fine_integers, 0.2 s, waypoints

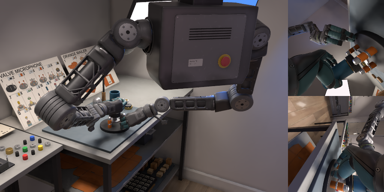R 357 168 38, 67 40 -62, -50 87 2, 5, tips 15 32 124, 16 60 126, 6 44 74, -10 40 66. L 412 202 148, 97 -23 -1, 23 97 1, 43, tips 14 -17 124, 23 -75 125, 5 -75 126, -10 -42 56. Base. Camera -975 498 738, 89 -28 -37, -29 -96 3
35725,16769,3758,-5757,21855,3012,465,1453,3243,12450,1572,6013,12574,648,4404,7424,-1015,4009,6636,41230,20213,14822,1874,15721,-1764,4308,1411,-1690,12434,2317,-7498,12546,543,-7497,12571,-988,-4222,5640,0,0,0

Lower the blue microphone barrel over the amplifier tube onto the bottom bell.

35496,16379,2423,-5893,22115,2846,693,2125,3195,12532,1642,6269,12565,641,4395,7354,-1013,4009,6646,41128,20209,14594,1878,15767,-1736,3059,1409,-1567,12432,2328,-7599,12546,542,-7596,12568,-983,-4142,5693,-22,17,2
